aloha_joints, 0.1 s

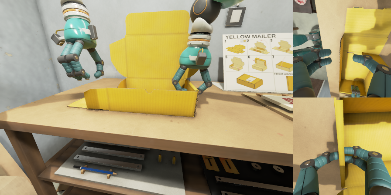R joints 132 42 -115 82 120 -59 -37, 565 -59 37, 1 6 -100, -3 100 6, 4, tips 0 -13 129, 12 8 130, -12 8 130. L joints 124 79 -98 106 115 -75 -132, 479 228 96, -11 -14 -98, 99 1 -11, 47, tips 0 33 130, 12 -32 130, -12 -32 130. Torso joints 391. Base. Head 10 20. Camera 188 16 157, 93 16 -34, 17 -99 0
[2.158, 1.383, -1.712, 1.846, 2.001, -1.306, -2.303, 0.37, 0.000, 0.033, 0.130, 0.012, -0.032, 0.130, -0.012, -0.032, 0.130, 2.303, 0.730, -2.008, 1.430, 2.091, -1.035, -0.646, 0.03, 0.000, -0.013, 0.129, 0.012, 0.008, 0.130, -0.012, 0.008, 0.130, 0.391, 0.000, 0.000, 0.000, 0.173, 0.349]

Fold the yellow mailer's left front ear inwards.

[2.159, 1.380, -1.710, 1.846, 1.996, -1.313, -2.313, 0.38, 0.000, 0.033, 0.129, 0.012, -0.031, 0.131, -0.012, -0.031, 0.131, 2.303, 0.731, -2.008, 1.431, 2.090, -1.034, -0.646, 0.00, 0.000, 0.006, 0.115, 0.012, -0.007, 0.120, -0.012, -0.008, 0.120, 0.391, 0.000, 0.000, 0.000, 0.172, 0.349]
